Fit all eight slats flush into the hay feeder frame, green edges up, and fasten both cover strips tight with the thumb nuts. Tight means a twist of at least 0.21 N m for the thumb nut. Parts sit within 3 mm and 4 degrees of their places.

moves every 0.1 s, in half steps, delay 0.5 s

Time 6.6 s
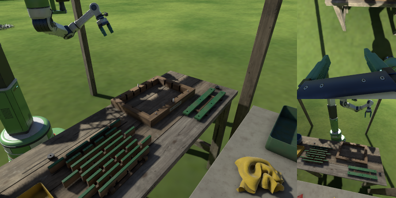C532 R411606688544588482460502409094e318600689

hold
R500498500
R506496500502502498500
R514492501504504496500
R524488502504504494500e524504498
R534482502507506490500e534508496
R544478501509508489500e542508495
R552472501511510487500e549506493
R558470500511512485500e557508490
R564468498513512483500e563510486
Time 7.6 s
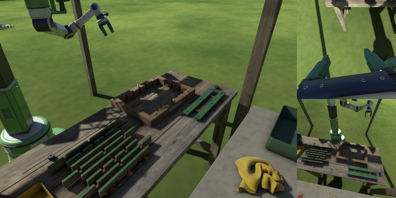C532 R414604688545588483458505409094e320600689

R570466497513512483500e569510483
R575466493513514483500e574510477
R577470491511514483500e576514471
R579474487511514483500e578516465
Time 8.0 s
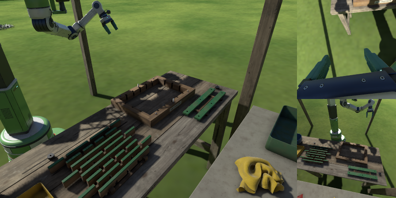C532 R423600688551585486453514413094e327601688

R579480483511514483500e579516459
R580488477511514485500e579518451
R578498473509514487500e578518445
R576508467507514490500e576520439
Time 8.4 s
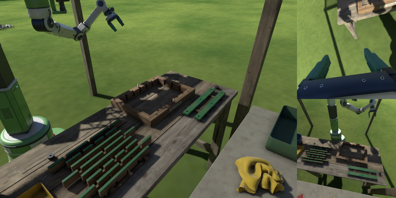C532 R438593687560579487447527420094e341603684

R575520463505516492500e572520435
R573530457504516494500e567520430
R567542450504516496500e561522426
R562554442504518500500e555522423
